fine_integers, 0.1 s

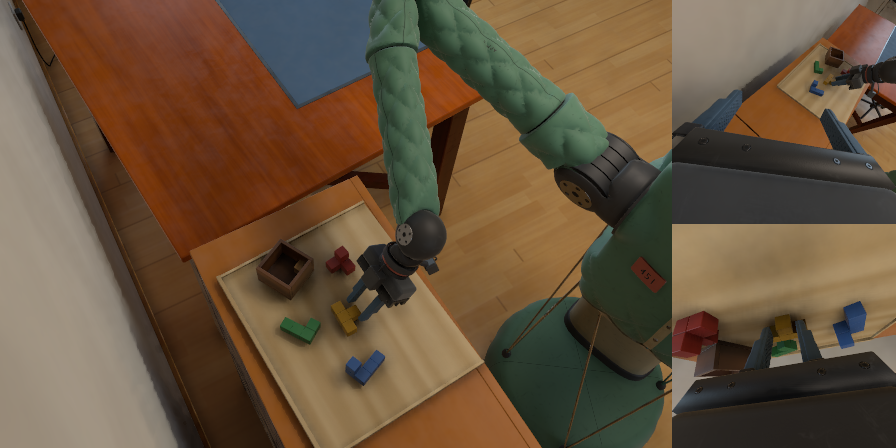R 595 -389 39, 55 -13 -82, 23 97 0, 33. L 747 4 311, 26 -78 -57, -95 -30 -2, 110. Camera 979 -54 1216, -35 -37 -86, -72 69 0
59472,-38928,3901,2984,25236,-925,3342,74717,446,31101,19256,-14273,10193,11000

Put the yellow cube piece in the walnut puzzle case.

59833,-38941,2907,2984,25213,-921,3342,74703,456,31107,19241,-14270,10213,11000
